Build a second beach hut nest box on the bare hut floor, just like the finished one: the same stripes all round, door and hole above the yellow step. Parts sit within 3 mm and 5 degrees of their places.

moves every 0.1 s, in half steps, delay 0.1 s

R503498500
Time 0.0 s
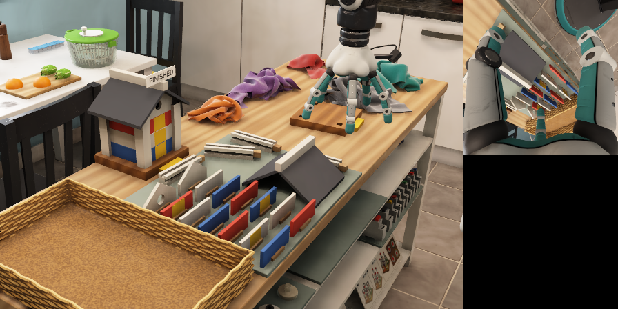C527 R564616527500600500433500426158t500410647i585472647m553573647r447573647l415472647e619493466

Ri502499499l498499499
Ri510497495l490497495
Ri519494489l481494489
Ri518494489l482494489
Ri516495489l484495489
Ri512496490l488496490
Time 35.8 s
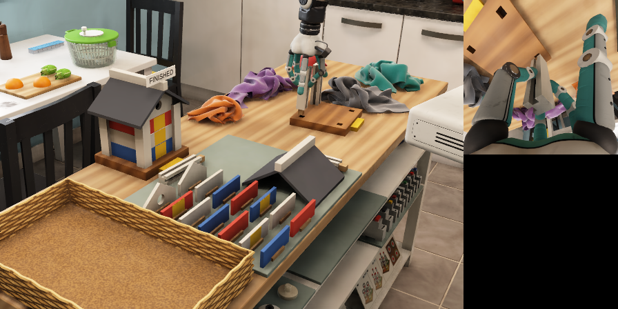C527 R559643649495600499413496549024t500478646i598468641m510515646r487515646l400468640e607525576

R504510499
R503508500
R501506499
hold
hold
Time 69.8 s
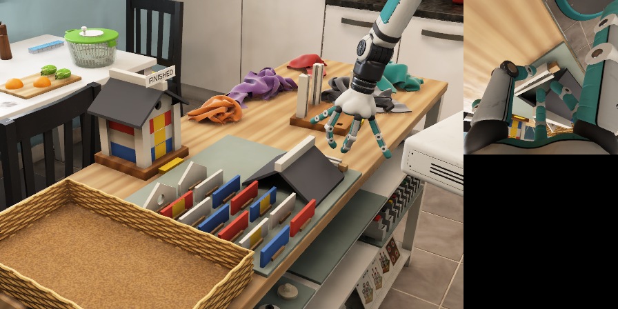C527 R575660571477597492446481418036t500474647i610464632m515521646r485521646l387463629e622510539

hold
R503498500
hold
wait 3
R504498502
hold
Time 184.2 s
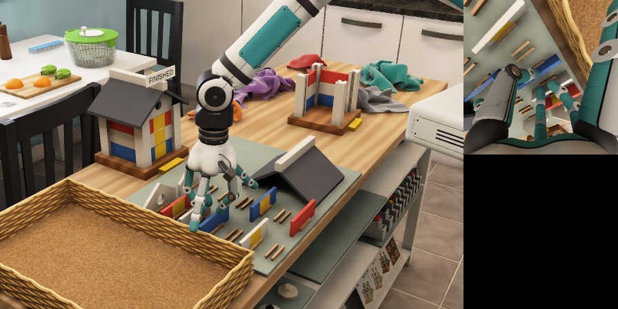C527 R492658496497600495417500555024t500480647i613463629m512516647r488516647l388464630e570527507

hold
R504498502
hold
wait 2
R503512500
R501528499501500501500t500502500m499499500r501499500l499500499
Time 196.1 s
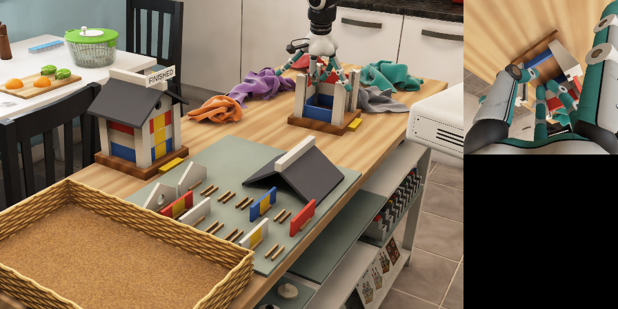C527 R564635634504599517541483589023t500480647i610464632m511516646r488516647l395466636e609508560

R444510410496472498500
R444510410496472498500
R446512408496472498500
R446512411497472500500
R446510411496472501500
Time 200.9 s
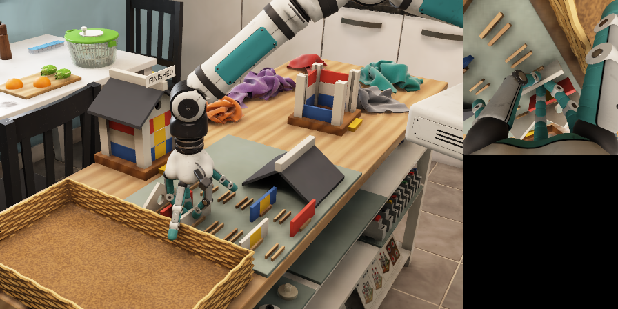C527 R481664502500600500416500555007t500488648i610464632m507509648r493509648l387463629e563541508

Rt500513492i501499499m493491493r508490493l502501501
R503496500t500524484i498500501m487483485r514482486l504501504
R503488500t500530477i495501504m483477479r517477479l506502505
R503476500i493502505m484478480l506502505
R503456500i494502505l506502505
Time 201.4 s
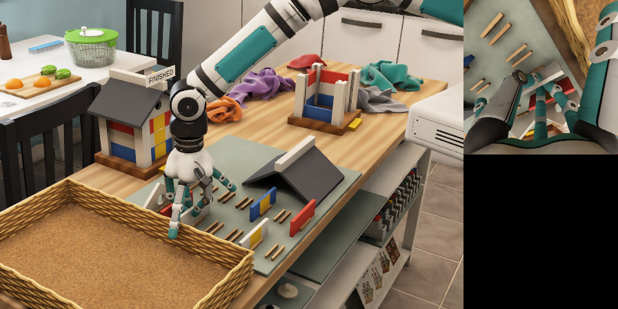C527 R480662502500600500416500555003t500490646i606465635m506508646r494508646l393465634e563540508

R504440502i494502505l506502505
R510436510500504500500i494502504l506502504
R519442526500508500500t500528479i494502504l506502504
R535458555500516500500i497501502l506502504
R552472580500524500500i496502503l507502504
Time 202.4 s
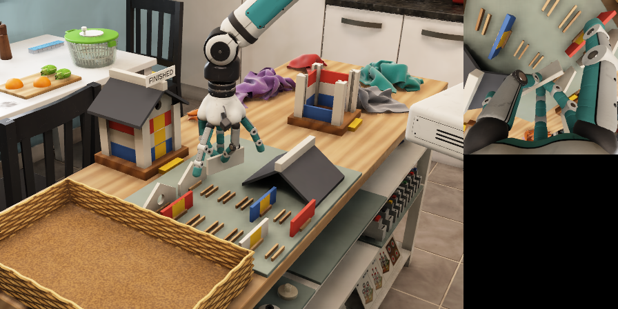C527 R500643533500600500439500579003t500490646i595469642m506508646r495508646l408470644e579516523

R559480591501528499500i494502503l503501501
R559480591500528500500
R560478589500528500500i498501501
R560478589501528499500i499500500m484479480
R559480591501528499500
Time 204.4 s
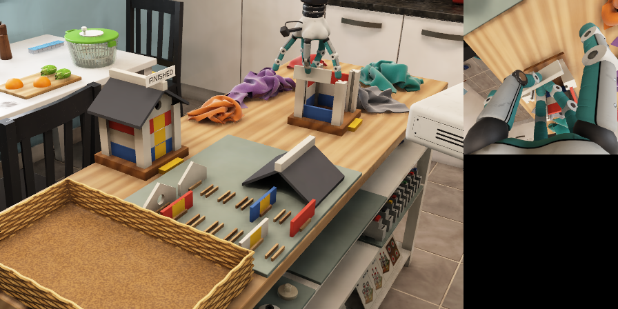C527 R562623633500600500540500592003t500490646i589471645m506508646r495508646l411471645e612507562

R549492575501522499500
R531504547501514499500
R514514517
R504512502
hold
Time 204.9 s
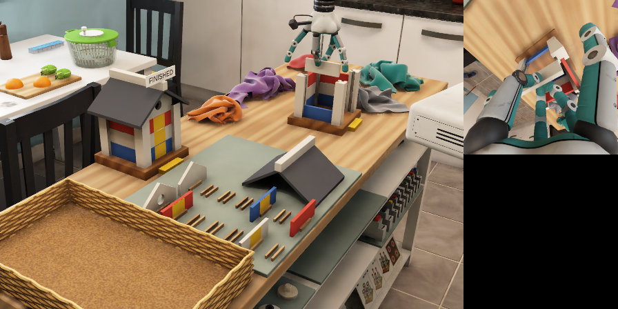C527 R569625644501600500550499587003t500490646i589471645m506508646r495508646l411471645e613511568

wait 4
R500498497
hold
hold
hold
R503502497m484480482r517477478
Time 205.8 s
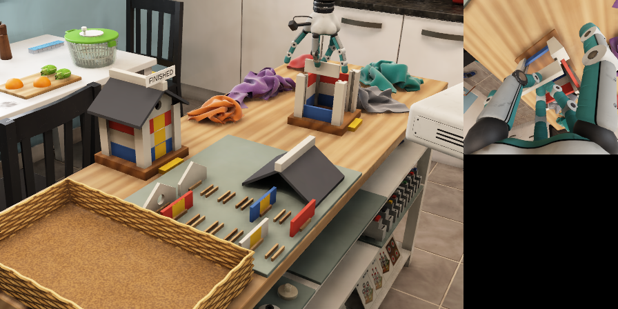C527 R568625644501600501550499587003t500490646i589471645m506508646r495508646l411471645e613511568

R503504497501502499500
R501506499502502496500
R501504499502500496500
R501504499t501527480
R504504499
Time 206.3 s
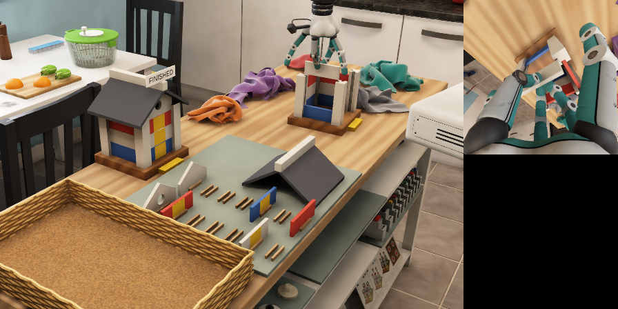C527 R568626644503600502550497586003t500490646i589471645m506508646r495508646l411471645e612512568

R504506499
R503508500
R501506499
R501504499
hold
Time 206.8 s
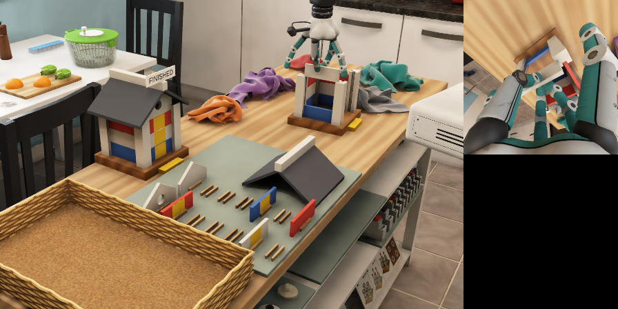C527 R569628644503600502550497586003t500490646i589471645m506508646r495508646l411471645e612513569

hold
hold
R503510500t501522484i499500501m487484486r515480482
R501526499501500499500t501518489m490488490r513484486
R501540499507500496500t501515491m492490492r511486488
R502546496513500493500t501512493m493492494r510487490
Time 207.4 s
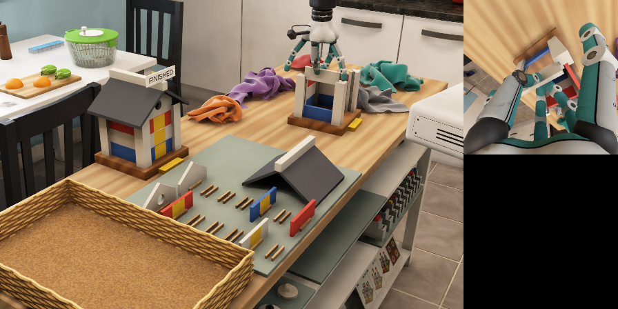C527 R569633644504600503550496586004t500490646i589471645m506508647r495508646l411471645e611514570

R502550496519500491500t501511494m493493495r509489491
R502552496520500489500t501510495m494494496r508489492
R500550497514500492500t501509495r508490492
R500548497507500496500t501508496m494495496
R503534500t501507496r507490493
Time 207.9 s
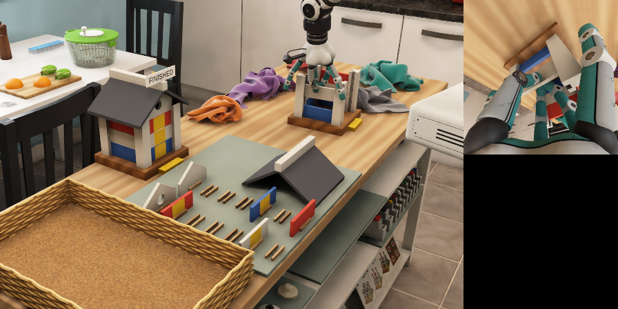C527 R568647644512598516549480585005t500490647i588471646m507509647r494509647l411471645e605519571

R503520500t501505497m496496497r506492495
R503506500t500502499m499498499r502497498
Rt500499500m501500500r500500499
Rm501501500r500501500
Rt500499500
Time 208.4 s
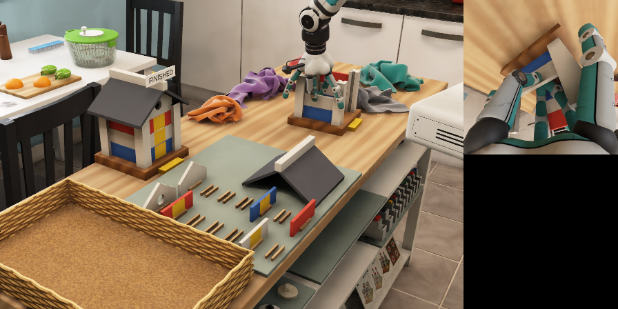C527 R568651644512598517549480585008t500488647i588471646m508510648r494510647l411471645e605521572

Rm500501500r500501500
Rt500497499m501502499r498502499
Rt500493499i508498496m503505499r496505499l492497496
Ri513496492m503504499r496504499l487496492
Rt500497500i513496492m502503500l487496492
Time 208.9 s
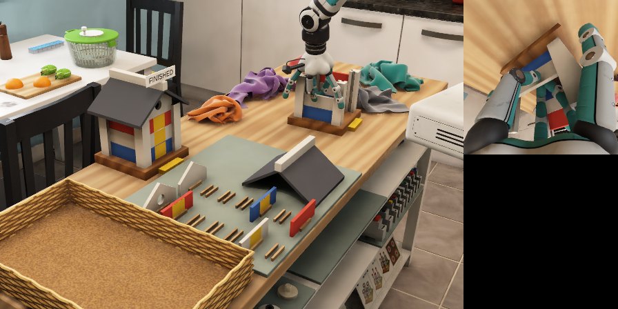C527 R569651644512598517549480585016t500483646i592470644m509513647r491513646l408470643e605521572

Ri513496491l487496491
Ri511496492l491497494
Ri509497493l493498495
Ri507498494l494498496
Rl495498496
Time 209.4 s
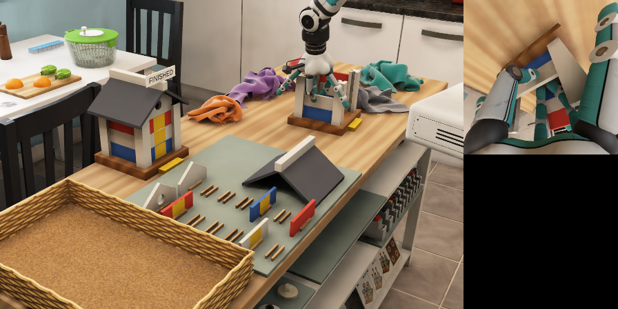C527 R569651644512598517549480585020t500482646i610464632m511515647r489515646l391465632e605521572

hold
R501488499
R501476499
R503458500
R503444500
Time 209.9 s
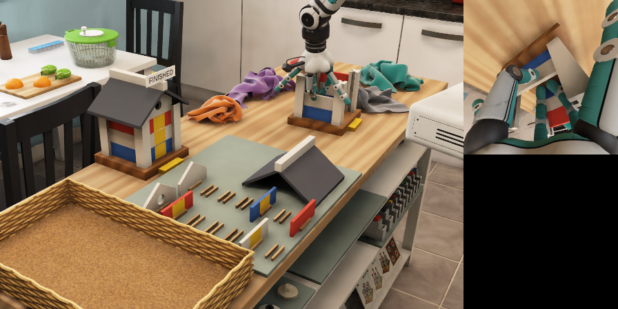C527 R568646644512598517549480585020t500482646i612464629m511515647r489515646l387463629e606518570

R502436496
R499438484500496500500t500498500m501501499r499501500
R493460452497486500500
R487484416494476500500m501501500
R483496398494470500500
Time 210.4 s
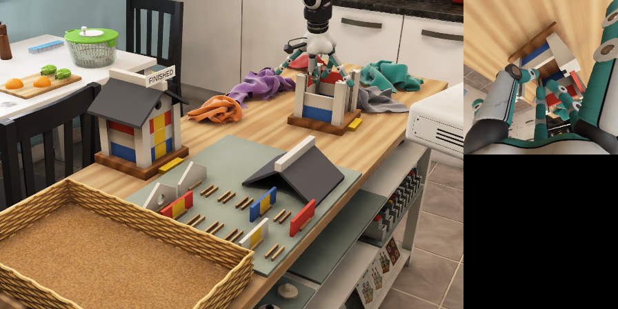C527 R567634637510598517543481588022t500480646i612464629m511515646r489516646l387463629e609508561

R481496393494468503500
R481498393493468501500
R481498396493470501500
R481500396493470501500
R483498395494468500500
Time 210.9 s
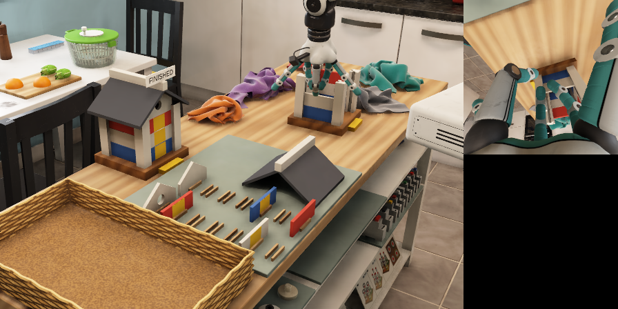C527 R561634608505599514515485598023t500480646i612464629m512516647r488516646l387463629e610499547

R483498395494468500500
R483498395493468501500
R481502396493468501500
R481504396494468500500
R483510398494470500500
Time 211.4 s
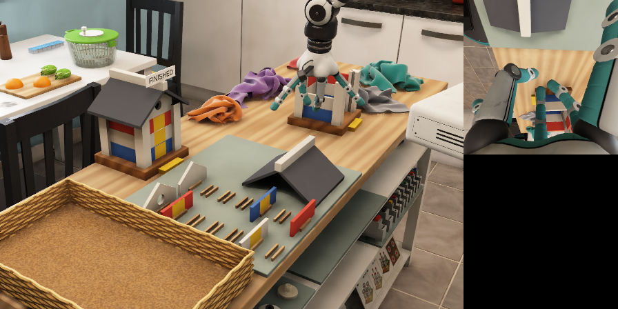C527 R556635579501599511485490598024t500480646i612464629m512516647r488516646l387463629e611495535

R483516398493470501500
R483522398493468501500
R481526399494468500500
R483526401494468500500
R483526398494468500500
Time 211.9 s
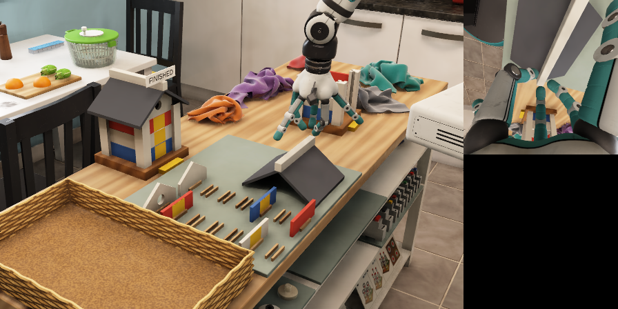C527 R550640551499600507456494590024t500480646i612464629m512516647r488516646l387463629e606495526

R481526399494468500500
R481528399494468500500
R481528399494468500500
R481526399496468498500
R481526399496468498500
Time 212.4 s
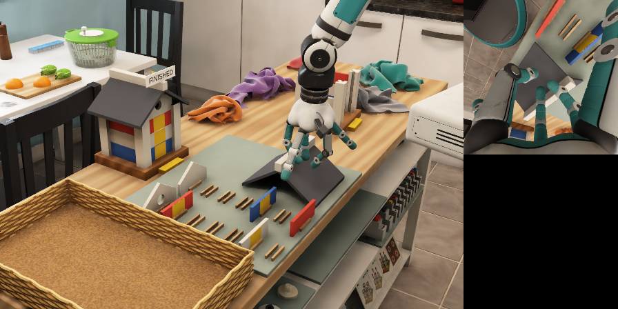C527 R545648523499600503431498572024t500480646i612464629m512516647r488516646l387463629e597499516

R483528403496470498500
R486534425494476500500
R491538450496484501500
R496524476
hold
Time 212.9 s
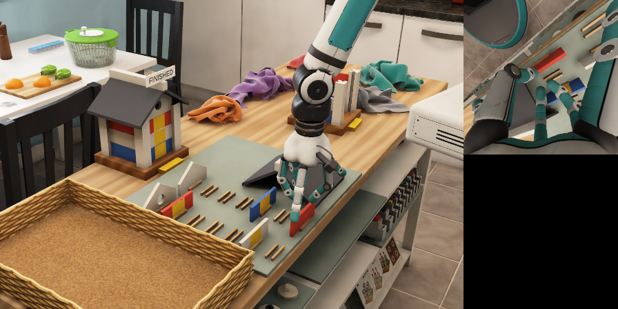C527 R541657503500600500417500556024t500480646i612464629m512516647r488516646l387463629e589505508

hold
R503498503500500500500
hold
hold
hold
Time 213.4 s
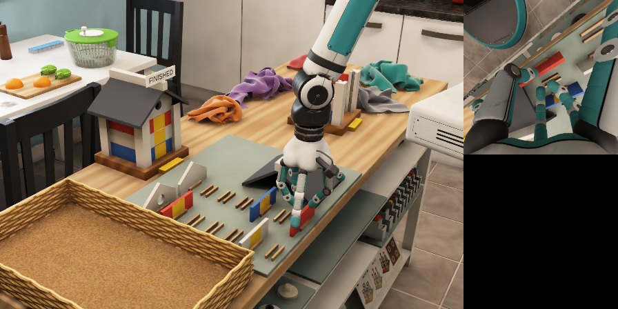C527 R541657503500600500417500556024t500480646i612464629m512516647r488516646l387463629e589505508

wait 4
R504514502
R504530502t500501500m499498500r501499500
R503532500t500504500m497496500r503496500
R503526500
R503514500t500504500m496496500r503496500
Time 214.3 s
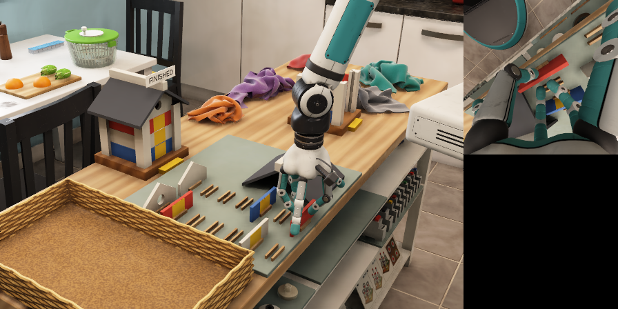C527 R541663503500600500417500556019t500482646i612464629m511514647r490514647l387463629e585509507

Rt500504500m496495500r503496500
Rt500504500r503496500
Rt500504500m496495499r503496500
Rt500504500m496494500r503495500
Rt500499500m498497500r504495499
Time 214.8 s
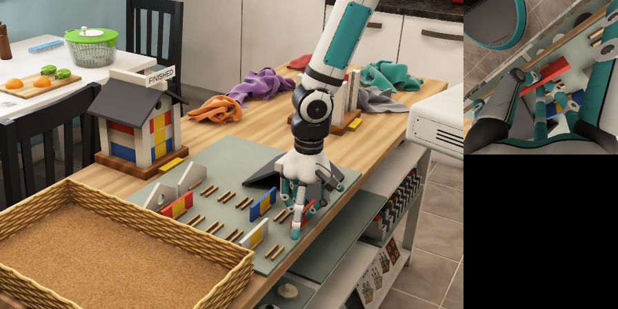C527 R541664503500600500417500556007t500487647i612464629m507509648r493509648l387463629e584509507

Rt500506497m496495496r504495496
R501498501t500517489i496501503m490487488r510487489l502501502
R501490501t500527480i494502505m484480480r515481481l505502505
R503476500t500528478i494502505m483478479r516479480l507503506
R503456500i494502505l507503506
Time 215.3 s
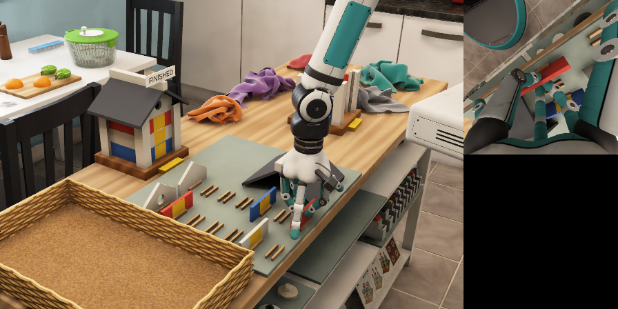C527 R541663503500600500417500556003t500489646i608465632m506507646r494507646l390464632e586508507

R504442504i494502505l506502505
R509442527500508500500t500527480i494502504l506502505
R514448553500518500500i494502504l506502504
R518456577500524500500i494502504l504501503
R523462594500528500500i493502504
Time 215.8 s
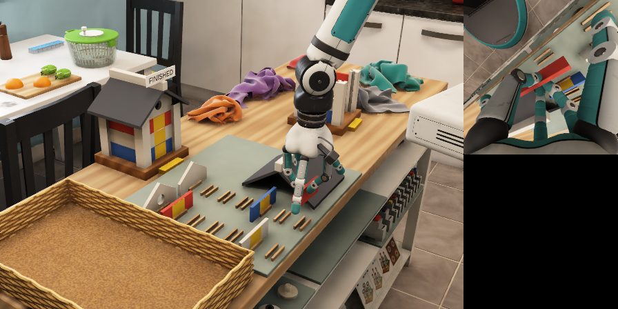C527 R543649511500600500422500563003t500489645i600467639m505507646r494507646l400468640e597499513

R524464601500532500500i493502504l503501502
R524464601501532499500i493502504l501500500
R523462600501532499500
R523464600501532499500i496502502l501500500
R524464601501532499500r516480481l504501502
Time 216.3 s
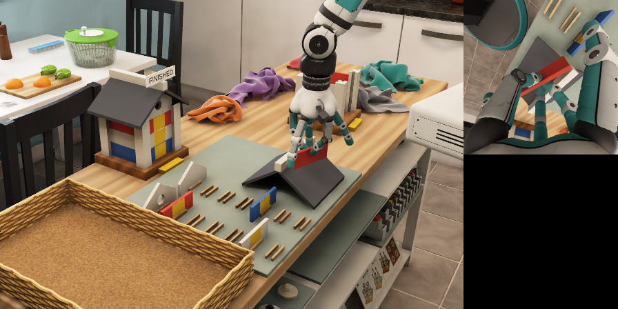C527 R549639538500600499444500583003t500489645i591470644m505507646r494507646l402468641e608494524

R524464601501532499500l505502503
R524462601503532500500l505502503
R524464601503532500500
R524464601501532499500
R524464601501532499500
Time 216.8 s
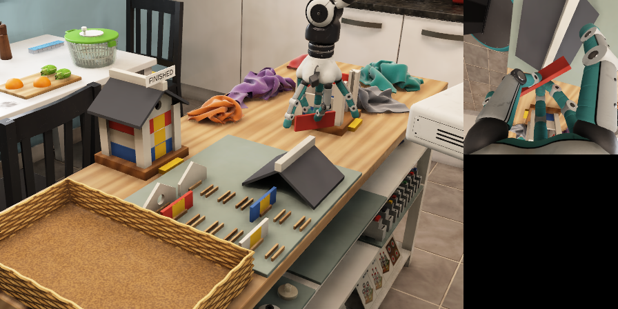C527 R555630565500600500471500596003t500489645i589471645m505507646r494507646l407470644e615492532

R523464600501530499500
R523464600501530499500
R524466601503532500500
R524468601501532501500
R526478602500532500500
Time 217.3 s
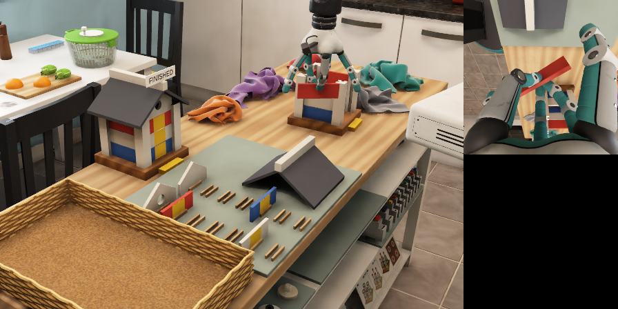C527 R561621593500600500501500600003t500489645i589471645m505507646r494507646l408470644e618493540

R526488602501532499500
R526498602501532499500
R526504602503532500500
R526506605503530500500
R527508604500530500500
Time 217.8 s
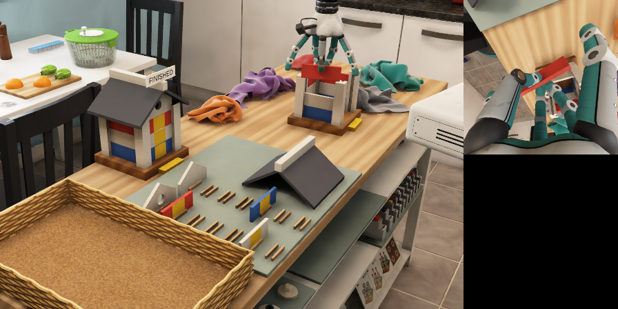C527 R567620622500600500531500595003t500489645i589471645m505507646r494507646l408470644e616501555

R524510598501530501500
R522514587503526500500
R514518553503516500500
R507520519
R501512501
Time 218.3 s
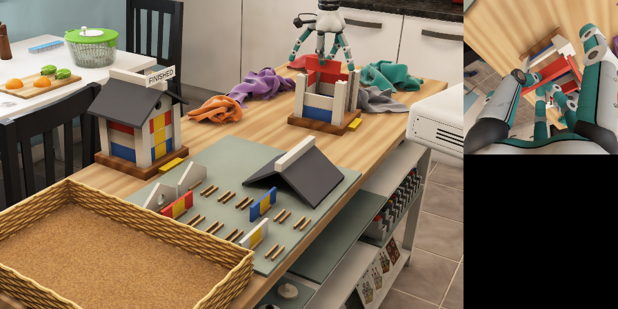C527 R572624643500600500550500586003t500489645i589472645m505507646r494507646l408470644e615509567

R501502499500500500500
R501498499
hold
hold
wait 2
R502498496
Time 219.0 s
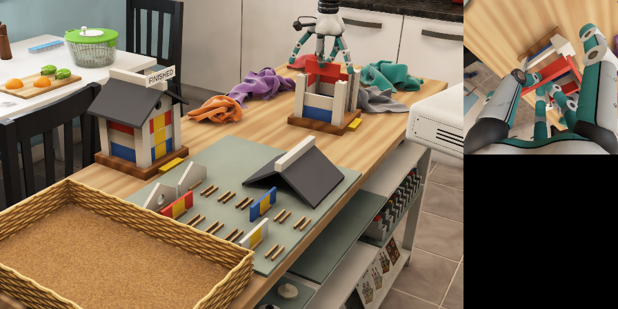C527 R572625643500600500551500586003t500489645i589472645m505507646r494507646l408470644e615510567

hold
hold
hold
R503500500501500499500
R503504500
R501506499m484479481l501500500
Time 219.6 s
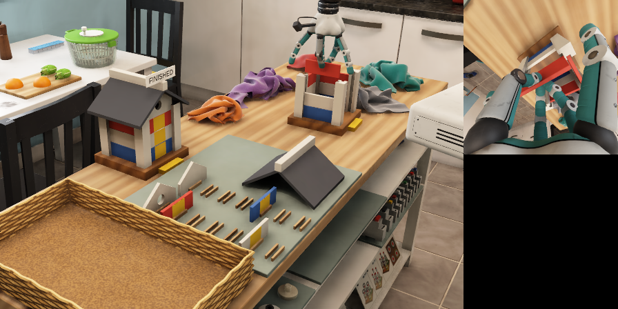C527 R572626643501600500550499586003t500489645i589472645m505507646r494507646l408470644e615510567

R501504499503500500500
R501504499
R501502499r517480481l502501501
R503506500
R503508500
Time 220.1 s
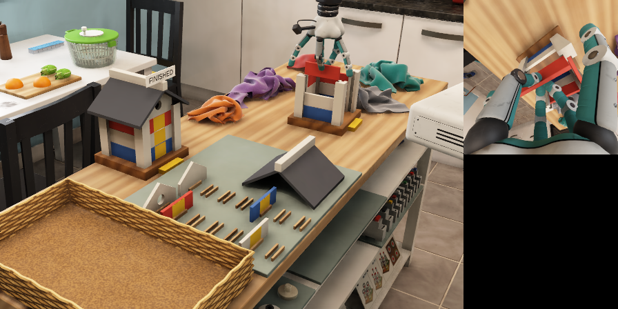C527 R571627643501600502550498586003t500489645i589472645m506507647r494507646l410471645e614510567

R503506500
R501504499
hold
hold
hold
R501504499
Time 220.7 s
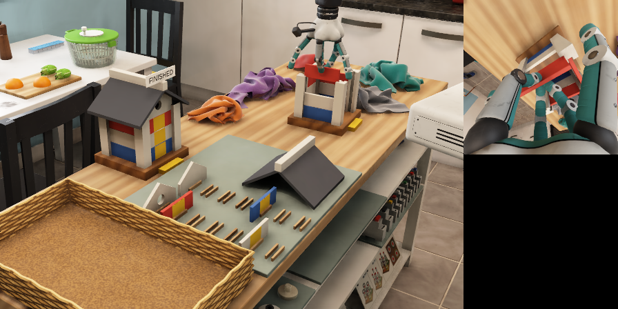C527 R571629643501600501550498586003t500489645i589472645m506507647r494507646l410471645e614511568

R501512499
R503526500
R503536500
R503540497
R503538497
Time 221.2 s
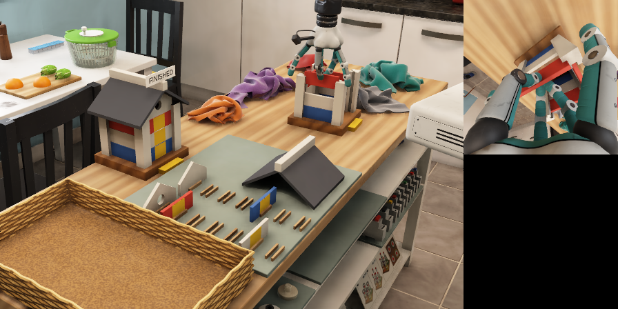C527 R571638643501600501550498586003t500489645i589472645m506507647r494507646l410471645e612514571

R501528499
R503518500t500521485m487484486r513484486
R501508499t500507496m495494496r505494496
Rt500499500m500501500r500501500
hold
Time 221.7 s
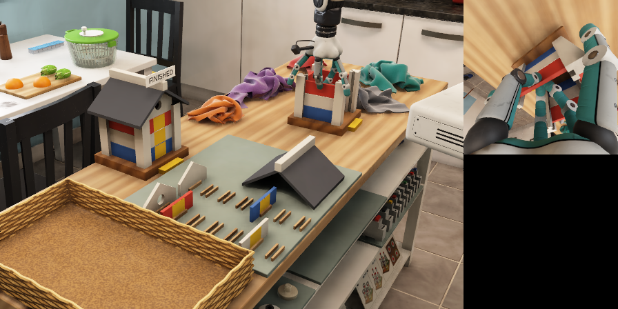C527 R571641643501600502550498586005t500488646i589472645m506508647r494508647l410471645e612516572

Rt500500499m500500499r500500499
Rt500500499m500500499r500500499
Rt500498499m501502499r499502499
Rt500494500i508497496m504505500r497505500l492497496
Rt500493501i515495491r497505500l487496492
Rt500495501i516495491m503504500l485495491
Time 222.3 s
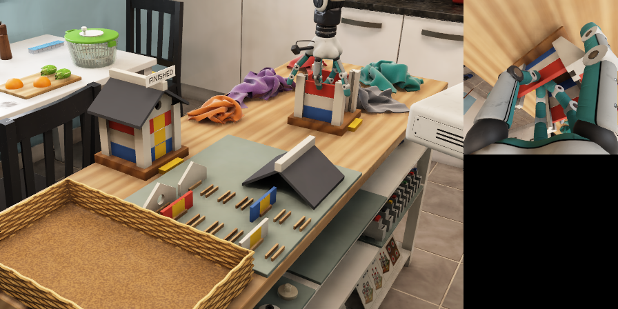C527 R571642643501600501550498586016t500482646i595469642m509512647r491512646l405469642e611516572

Rt500499501i515495489l487496491
Rt500502501i510496492l489496491
Rt500502500m500501500l494498495
Rt500501500i502499498
Ri503499498
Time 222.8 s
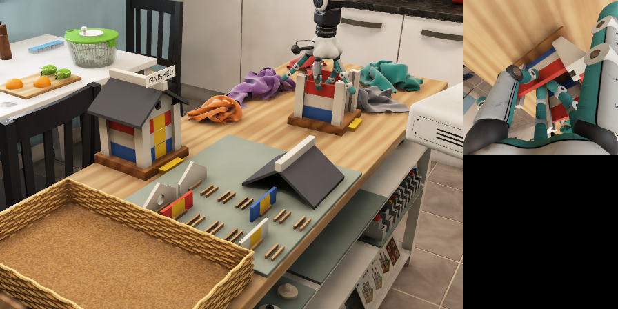C527 R571641643501600502550498586019t500482647i608465633m511514646r490514646l390464632e611516572

R503496500l496499496
R503484500i504499496
R501470499
R499456490500498500500l497499497
R494450476499492499500t500498500m501502500r499502500
